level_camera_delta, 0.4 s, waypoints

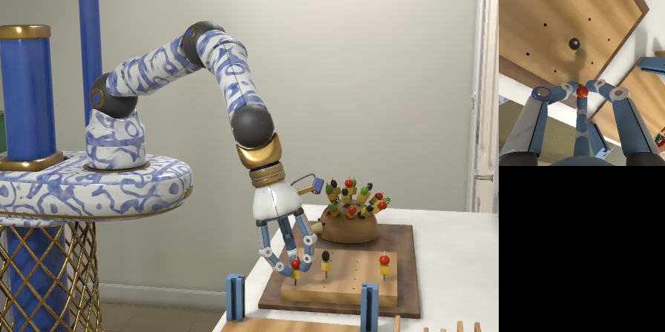R 76 434 1243, 29 95 -12, -6 -11 -99, 16, tips 0 -15 147, 14 8 148, -15 9 148. Base. Camera 503, 0 20 98, 100 1 0

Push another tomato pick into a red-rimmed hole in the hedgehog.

R500492500501500500485t500504497i492496495m507495496 B501500500
